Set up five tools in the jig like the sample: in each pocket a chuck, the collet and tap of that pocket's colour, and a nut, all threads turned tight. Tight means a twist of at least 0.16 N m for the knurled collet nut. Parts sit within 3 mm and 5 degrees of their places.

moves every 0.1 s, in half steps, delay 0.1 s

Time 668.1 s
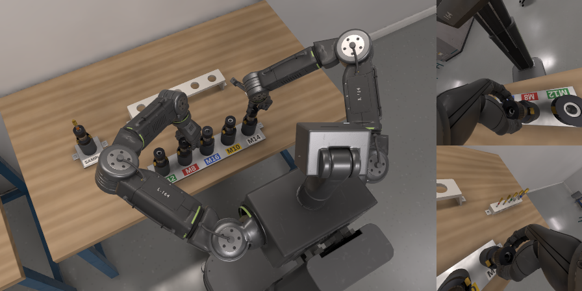C563 R543781428479596479568529568032t513515604i520559605m505560605r492535547l482535543e601692421 L484781396477596518424471559032t512484605i520439605m505439605r492465548l482466543e450707340

Rr499501499l500501500 L500498496499522502500
hold
hold
hold
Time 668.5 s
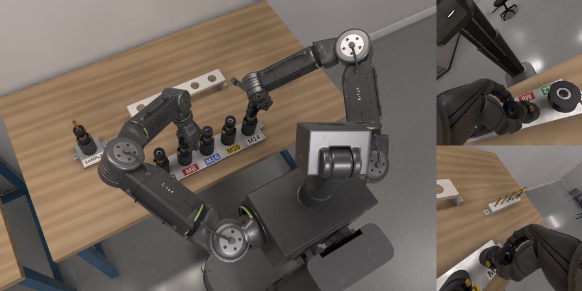C563 R543781428479596480568529567032t513515604i520559605m505560605r491536547l481535543e600692421 L484781395479596520430471566032t513484605i520439605m505439605r492465548l482466543e451705341

R500498496498492499500t501508499i499495499m500496499 L502498496500492500500t501492499i500504500m500503500
R500498496498478499500t499500500i500499500m500499500 L501498498500478500500t501500500i500501500m500501500
R499498497500438500500t500499500i500501500m500501500 L503498499500442500500t500501500i500499500m500499500e495496488
R496498498500396500500t500498500i500501500m500502500 L504498502502402501500t500501500i500498500m500498500
R494498499500364500500t499498500i500501500m500502500e555522510 L504498505502374501500t501501500i500497500m500497500
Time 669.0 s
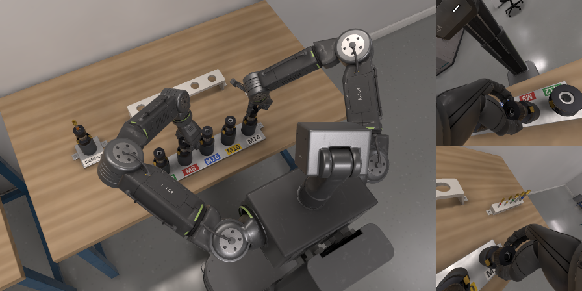C563 R543781428483596476554529579036t514513605i520562606m505562605r491536547l481536543e603692421 L484781395475596515420471552036t512487605i520438605m505438605r492465548l482466543e450705340

R492500498500348500500t500497500i500502500m500503500e574548517 L502498505502360501500t501501500i500497500m500497500e481492463
R492500498500344500500t500498500i500503500m500504500e577552517 L501498507501356498500t501502500m500497500e480496461
R495500497499342502500t500499500e578562515 L499498506501354498500t500502500e477504457
R496498495501342503500 L497498505501354498500t500501500i500499500m500498500r500501502l500500502e478508460
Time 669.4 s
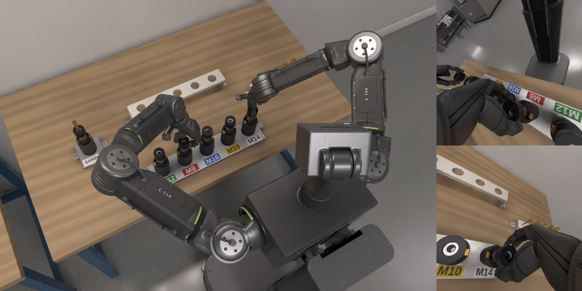C563 R542781428507595471478530593042t513511605i520565606m504566605r491536547l481536543e614699423 L484781396470595494407470481041t513488605i520435605m505435605r492465548l482466543e447703333

R496498494501342503500i500502500r500500501l500499503 L497498505503354499500i500498500r500501505l500501503e483504467
R496498494501344503500t500501500r500498505 L498498504503354499500l500501502e489500474
R497500492501344503500m501500500r500499504l500499503 L496498503503354499500t500499500l501502503e493500483
R499500493501344503500r500499506l501498503 L495498502503352499500r500500502e496502494
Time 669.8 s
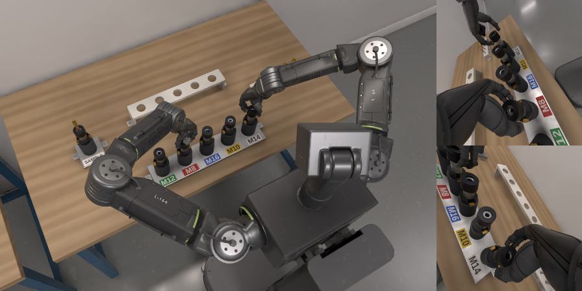C563 R542781427528595487414531542043t513511605i520567606m505567605r491535550l481535545e621704424 L484781396484595474450469419043t513489605i520433605m505433605r492466552l482467546e445703329

R499498493498344504500t499500500l501498503 L495498502503352499500r500500502l501501502
R502498492498342504500r500499504 L494498499503352499500
R505498491498342504500r500500502 L495498497502354501500r500500502l500500501e517488529
R506500492499342502500l500500501e461534511 L493498496502352501500l500500501
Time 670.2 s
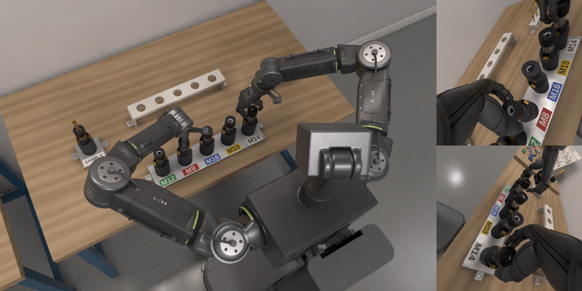C563 R542781427528595513413530461043t513511605i520567606m505567605r491534555l482532549e620711426 L484781396509595471526469408042t513488605i520433605m505433605r492466554l482468548e446703330

R506500492497342501500e448516510 L494498495501354503500e532476548
R505498494497342501500e437486504 L495498493501352503500e539474556
R507498495498350499500l501500501e429458498 L496500489499352502500l500499501e547464558
R506498496500390500500e445456494 L499498488499354502500e556454558
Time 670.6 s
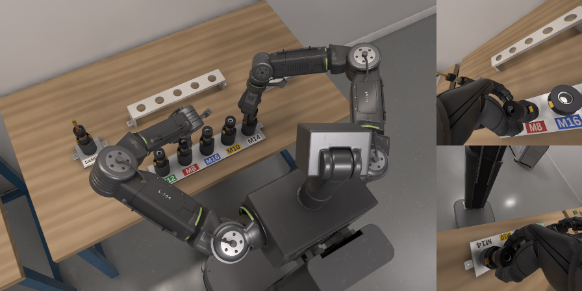C563 R543781427507596528475529408043t512511605i520567606m505567605r491534555l482532549e611711426 L483781396527595487585470456042t513488605i520433605m505433605r492467555l482468549e451699337

R504498497500438500500 L499498488499360502500e558454554
L502498492498398504500e544466541
Le528482525
Rt500501500 L502498496
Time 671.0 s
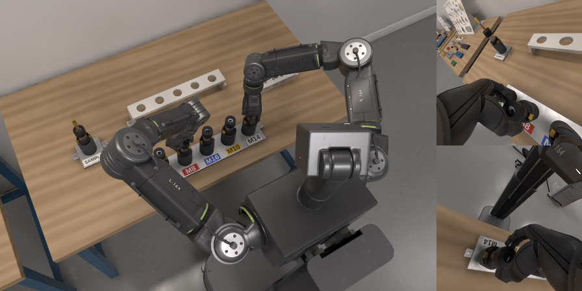C563 R543781427496596529510529405043t512511605i520567606m505567605r491534555l482532550e607707426 L483781396529595507593470521042t513488605i520433605m505433605r492466556l482467550e458692344

R501498498
L499498497500498500500
hold
hold
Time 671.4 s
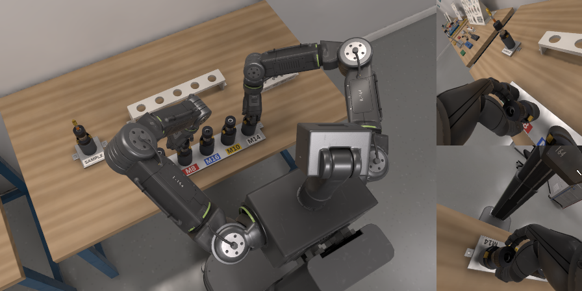C563 R543781427496596529511529405042t512511605i520567606m505567605r491534555l482532550e607707426 L483781396528596508592471527042t513488605i520433605m505433605r492466556l482467550e459692344

Rt500505500i500494500m500495500 Lt500495500i500505500m500505500
R501498498500502500500 L501500498500502500500
R501498498500504500500t501500500i500494500m500495500 Lt500495500i500505500m500505500
R499498497500506500500t500499500i500493500m500495500 L501498498500506500500t500501500i500505500m500505500
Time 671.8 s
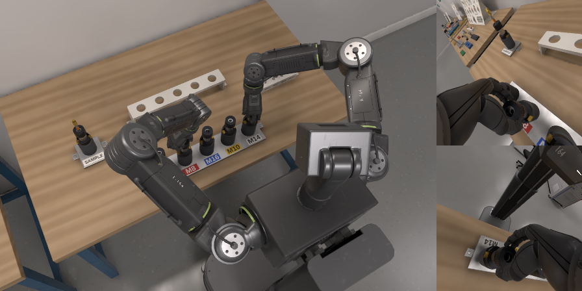C563 R543781427497596529510529405036t512513605i520562606m505562605r491534555l482532550e607707426 L483781396528596508592471526036t513486605i520438605m505437605r492466556l482467550e459692344

R500500496500516500500i500498500m500495500 L501498498500516500500i500505500m500501500
R499500497500532500500t500505499i499497499m500499499 L501498498500532500500t500495499i500501500m500502499
R498500499502568501500t501513498i499496498m500498498r500500498l500501498e517490497 L502500501500566500500t500487498i499503499m500503498r500500498l500500498
R496498500502608501500t501516497i499494498m500496498l500500498 L503500504500600500500t501482496i499505498m500506498
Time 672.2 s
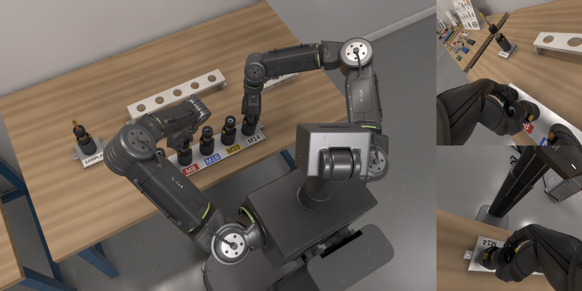C563 R543781427502596529494529405034t512513604i520560605m506561605r491534555l482533550e609706426 L483781396529596503595471511034t513486605i520438605m505439605r492466555l482467550e458692343

R495498502500636500500t502514498r500500497l501500498 L502500505501626498500i499507499r500500497l501500498
R493498501500648500500t503514498i499492499m499493499l501500498 L504498505501638498500t500484497i499508499m500507499l501500498e449540450
R494498504500652500500r500500498e542488492 L504498505501642498500r500500498e443556444
R495498504499654502500r500500498l500500498e544498493 L504500505502644501500m500508498r500500498l500500498e445566445
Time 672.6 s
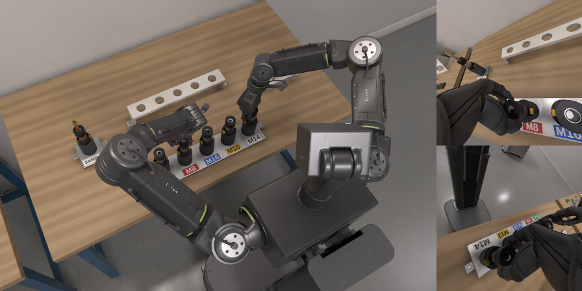C563 R542781427523595520429530437033t511515604i520560605m505561605r491534552l483533547e614703424 L483781396524595482577470444033t513484604i519438605m505438605r492467552l483467547e451697336

R497498505499656502500m500493498r500500498l500500498e540506496 L505500503502644501500
R500498504501656503500e533506497 L508500502502644501500r500500498l500500498
R502498505501656503500t504514498i498492498r500500498l500501498e517502497 L509498500501644498500
R504498505501654503500 L508500497501644498500i500508498r500500498l500499498
